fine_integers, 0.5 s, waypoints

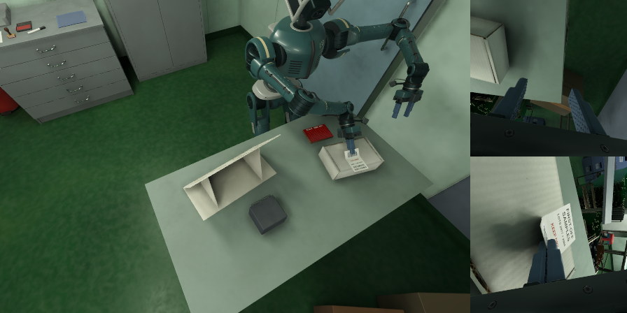R 527 70 94, 78 -12 -62, 61 -9 79, 0. L 482 361 182, 40 -15 -90, 19 98 -8, 60. Base. Camera 868 -707 988, -50 23 -83, 41 91 1
52744,6974,9381,17820,15310,7485,6,48224,36110,18243,2286,26995,-1689,5969,0,0,0

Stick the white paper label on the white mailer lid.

50821,7296,9892,17937,15435,7337,0,48288,36145,18141,2284,27014,-1698,5969,7,-2,-1
